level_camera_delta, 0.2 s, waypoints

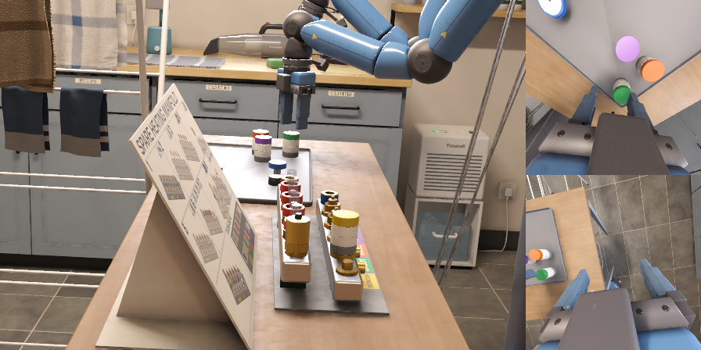R 94 266 2185, -34 94 1, 2 0 100, 94. L 92 383 1882, 0 100 -1, -53 1 85, 55. Base. Camera 1338, 1 27 96, 100 -5 0

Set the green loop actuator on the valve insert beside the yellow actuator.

R500500500500500499500 L498506527500495500500 B500501500
